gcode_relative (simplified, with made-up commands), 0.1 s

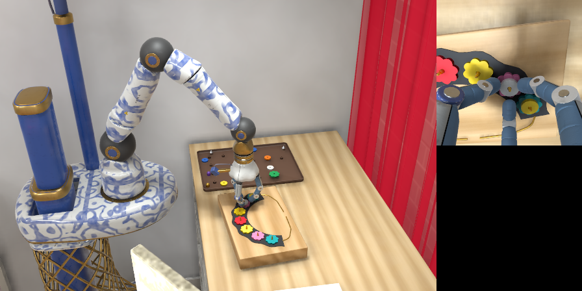R 442 -117 909, 1 0 -100, 52 85 1, 25, tips 0 -21 147, 17 10 146, -18 10 146. Base. Camera 245 -1366 1871, 8 85 -52, 99 -12 -4

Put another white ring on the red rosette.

G91 G1 X0.0 Y0.0 Z1.7 A0.0 B0.0 C0.0 S25.4
